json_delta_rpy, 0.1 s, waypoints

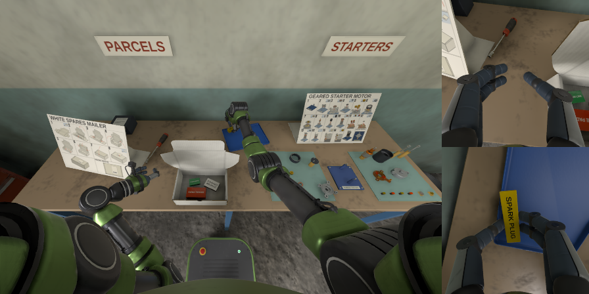R 793 -79 889, 8 -12 -99, -84 -54 0, 19, tips 0 -24 145, 12 12 146, -12 12 146. L 431 329 985, 78 4 -63, 3 -100 -2, 27, tips 0 23 145, 12 -21 146, -12 -22 146. Base. Head 0 53. Camera 109 1 1589, 60 0 -80, 0 -100 0

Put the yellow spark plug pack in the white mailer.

{"right": {"position": {"x": -0.6, "y": 0.3, "z": 47.7}, "grip": 0.03, "thumb": {"thumb_x": 0.0, "thumb_y": 10.2, "thumb_z": -2.7}, "index": {"index_x": 0.0, "index_y": -8.8, "index_z": -3.7}, "middle": {"middle_x": 0.0, "middle_y": -7.7, "middle_z": -2.8}}, "left": {"position": {"x": -0.1, "y": -0.3, "z": 0.1}, "rotation": {"roll": -0.2, "pitch": -0.8, "yaw": -0.2}, "thumb": {"thumb_x": 0.0, "thumb_y": -0.2, "thumb_z": -0.3}, "index": {"index_x": 0.0, "index_y": -0.1, "index_z": -0.1}, "middle": {"middle_x": 0.0, "middle_y": -0.1, "middle_z": -0.1}}, "base": {"forward": -0.7, "left": 0.3, "turn_left": 0.0}, "head": {"pan": 0.0, "tilt": 0.2}}
